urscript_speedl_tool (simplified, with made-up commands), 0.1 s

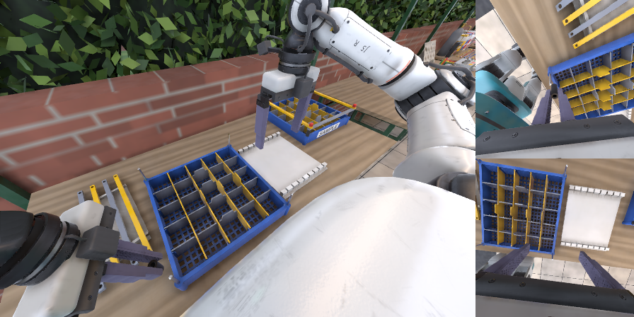R 115 265 367, 0 100 -1, 83 1 55, 128. L -165 367 76, 32 94 11, -32 0 95, 17. Base. Head -38 44. Camera 560, 0 70 72, 100 0 0

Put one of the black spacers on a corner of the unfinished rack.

right: speedl(in_tool([0.000, 0.000, 0.000, 0.00, 0.00, 0.00]), a=5)
right: rq_move(0)
left: speedl(in_tool([-0.023, -0.030, 0.058, 0.06, -0.01, 0.18]), a=5)
left: rq_move(255)
set_base([0.000, 0.000, 0.00])
set_head([0.00, 0.00])
